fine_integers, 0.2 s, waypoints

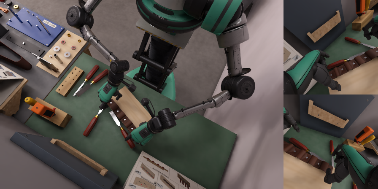R 465 -39 929, 6 16 -99, 94 -35 0, 30, tips 16 16 107, 16 78 108, 6 43 75, -10 40 66, -21 39 60. L 526 130 930, -8 -20 -98, -94 35 1, 72, tips 15 12 123, 15 -106 124, 6 -44 74, -10 -40 66, -22 -39 59. Base. Camera 610 175 1732, -30 -13 -94, -49 87 4
46520,-3938,92855,-24890,-17362,-2108,2984,1598,1573,10699,1589,7764,10780,620,4350,7458,-1014,4042,6622,-2092,3868,5960,52582,12984,93006,16918,-24263,1731,7166,1525,1193,12290,1505,-10575,12365,598,-4372,7426,-981,-4017,6608,-2156,-3910,5949,0,0,0

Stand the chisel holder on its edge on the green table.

46522,-3940,92854,-24891,-17362,-2108,3983,1796,722,11859,1486,8977,12099,621,4353,7527,-1024,4075,6629,-2052,3865,5965,52604,13010,92995,16917,-24261,1731,7177,1525,1213,12283,1505,-10575,12389,622,-4378,7479,-986,-4018,6618,-2114,-3910,5877,17,14,-2
